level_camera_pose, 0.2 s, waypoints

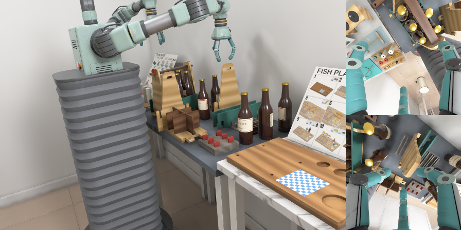R 223 203 1427, -1 100 0, 45 1 -90, 58, tips 0 -37 147, 32 19 147, -32 19 147. L -116 110 1715, 0 100 0, 43 0 -90, 142, tips 0 82 147, 71 -41 147, -71 -41 147. Base. Camera 538, -4 31 95, 99 11 0
R556551607499600500545501410058t500500500i500500500m500500500 L471527679500600500543500410142t500500500i500500500m500500500 B500500500

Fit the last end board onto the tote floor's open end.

R561552607500600500545500411058t500499500i499499500
